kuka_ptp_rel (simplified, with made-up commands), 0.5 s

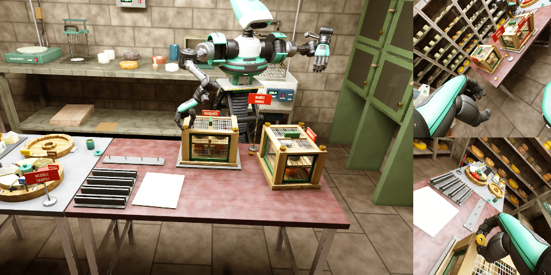R joints 93 50 -99 60 61 -99 117, 544 -507 205, 1 0 -100, -31 -95 0, 17, tips 10 31 123, 25 62 125, 7 64 125, -10 43 56, -22 42 51. L joints 118 104 -84 132 110 -79 -5, 323 306 384, 0 0 -100, -79 61 0, 32, tips 15 -24 124, 21 -70 125, 4 -70 125, -13 -71 122, -28 -73 109. Torso joints 323. Base. Camera 1677 -761 766, -84 27 -47, 28 96 3

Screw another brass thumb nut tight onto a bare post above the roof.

R: PTP_REL {A1 -1.27, A2 -5.20, A3 1.68, A4 -9.87, A5 1.85, A6 -4.19, A7 5.21}
R: GRIP(2.1)
R: SET_thumb({thumb_x 1.4, thumb_y 1.0, thumb_z -1.2})
L: PTP_REL {A1 0.10, A2 0.18, A3 0.12, A4 0.23, A5 0.08, A6 -0.09, A7 0.08}
